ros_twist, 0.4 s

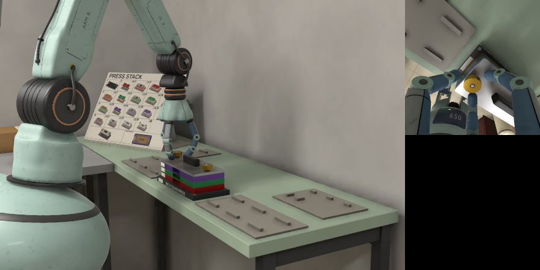R 342 -12 79, 0 0 -100, -23 -97 1, 45, tips 0 -31 147, 26 15 147, -26 15 146. Base. Camera -693 -953 374, 76 62 -17, 63 -78 -2

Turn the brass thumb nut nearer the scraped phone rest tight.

twist: {linear: {x: 0.000, y: 0.000, z: 0.000}, angular: {x: 0.01, y: 0.01, z: 2.09}}
gripper: {position: 0.046}
thumb: {thumb_x: 0.000, thumb_y: 0.000, thumb_z: 0.000}
index: {index_x: 0.000, index_y: 0.000, index_z: 0.000}
middle: {middle_x: 0.000, middle_y: 0.000, middle_z: 0.000}
cmd_vel: {linear: {x: 0.000, y: 0.000}, angular: {z: 0.000}}
